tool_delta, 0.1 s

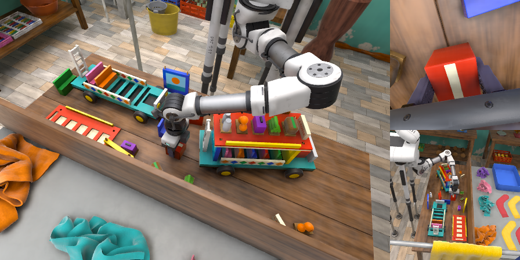R -25 689 397, 0 100 0, 41 0 91, 57. Base. Camera 721, 5 82 57, 100 -6 0

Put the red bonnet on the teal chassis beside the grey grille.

R500500496500500500490 B500500500
